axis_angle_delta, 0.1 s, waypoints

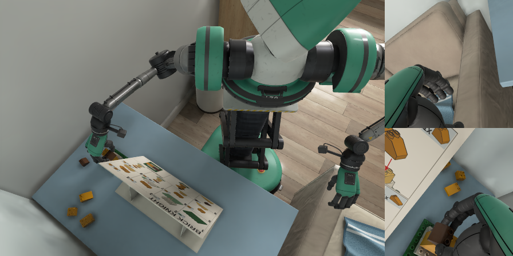R 243 -597 844, -11 6 -99, 86 -50 -12, 26, tips 16 25 124, 24 67 126, 6 67 125, -10 42 56, -22 42 51. L 353 269 814, 16 -3 -99, -98 9 -17, 46, tips 15 -17 124, 21 -77 125, 4 -78 125, -12 -78 122, -27 -80 109. Base. Camera 591 -195 1782, -46 -7 -89, -7 100 -4

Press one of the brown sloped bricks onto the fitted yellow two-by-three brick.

right position: 0.0 0.0 -1.0; rotation: -0.20 -0.07 -0.98 0.3; gripper: 1.2; thumb: 0.3 2.9 -1.0; index: -0.2 -1.6 -0.5; middle: 0.0 -1.3 -0.5; ring: 0.0 0.0 0.0; little: 0.1 -0.1 0.1
left position: -0.1 0.1 0.0; rotation: 0.23 0.77 0.60 0.2; gripper: 4.6; thumb: 0.0 0.0 0.0; index: 0.0 0.0 0.0; middle: 0.0 -0.1 0.0; ring: 0.0 0.0 0.0; little: 0.0 -0.1 0.0
base: 0.0 0.0 0.0
